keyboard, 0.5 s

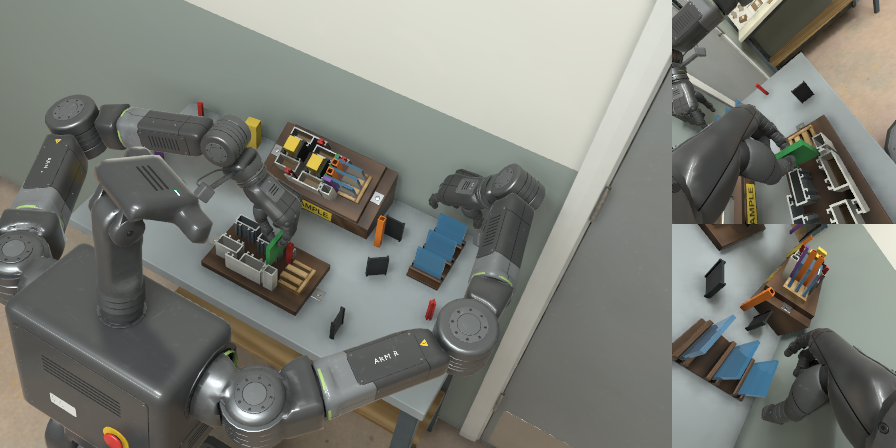R 316 1179 984, 17 94 29, -86 0 50, 53, tips 15 0 125, 15 93 125, 6 43 74, -10 40 66, -22 39 60. L -32 1168 893, 4 100 -2, -88 5 47, 0, tips 15 -36 124, 16 -55 125, 7 -45 63, -10 -42 56, -22 -42 51. Base. Camera 1277, 5 78 62, 100 -7 0

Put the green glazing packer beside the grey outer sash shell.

L> a1 f6
